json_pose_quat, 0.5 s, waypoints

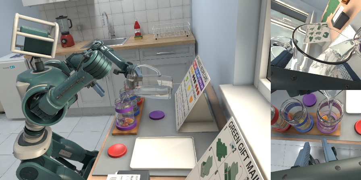R 295 -69 201, 47 -6 -88, -12 -99 0, 31. L 467 -171 239, 2 -99 -14, -16 13 -98, 101. Base. Camera 265 -1125 637, 17 90 -39, 96 -24 -12
{"right": {"position": [0.295, -0.069, 0.201], "rotation": [0.017, 0.968, -0.059, 0.242], "gripper": 0.031}, "left": {"position": [0.467, -0.171, 0.239], "rotation": [0.045, 0.068, -0.751, 0.656], "gripper": 0.101}, "base": [0.000, 0.000, 0.000]}

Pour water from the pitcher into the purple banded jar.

{"right": {"position": [0.294, -0.069, 0.202], "rotation": [0.017, 0.968, -0.059, 0.243]}, "left": {"position": [0.466, -0.170, 0.245], "rotation": [0.025, 0.050, -0.743, 0.667], "gripper": 0.092}}
